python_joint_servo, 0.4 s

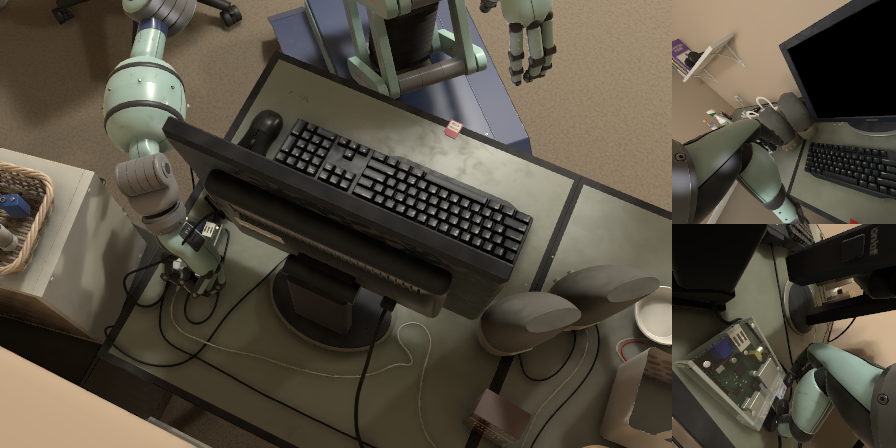R joints 26 56 -7 69 70 -58 -81, 592 -616 18, 36 -47 -81, 64 75 -15, 9, tips 17 29 107, 18 62 108, 6 44 66, -10 42 59. L joints 111 5 -81 93 73 -98 85, 505 -93 330, 0 0 -100, -100 0 0, 96, tips 15 12 123, 21 -106 124, 4 -106 125, -13 -107 122. Torso joints 292. Camera 1006 -490 1240, -34 10 -94, 33 94 -2
right.servo_j([0.458, 0.980, -0.127, 1.204, 1.217, -1.011, -1.420])
right.gripper.move(0.009)
right.move_thumb(0.017, 0.029, 0.107)
right.move_index(0.018, 0.062, 0.108)
right.move_middle(0.006, 0.044, 0.066)
right.move_ring(-0.010, 0.042, 0.059)
left.servo_j([1.930, 0.095, -1.409, 1.628, 1.275, -1.716, 1.489])
left.gripper.move(0.096)
left.move_thumb(0.015, 0.012, 0.123)
left.move_index(0.021, -0.106, 0.124)
left.move_middle(0.004, -0.106, 0.125)
left.move_ring(-0.013, -0.107, 0.122)
torso.move(0.292)

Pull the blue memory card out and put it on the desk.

right.servo_j([0.458, 0.973, -0.128, 1.189, 1.220, -1.002, -1.434])
right.gripper.move(0.006)
right.move_thumb(0.017, 0.030, 0.106)
right.move_index(0.019, 0.058, 0.107)
left.servo_j([1.930, 0.093, -1.410, 1.625, 1.275, -1.716, 1.487])
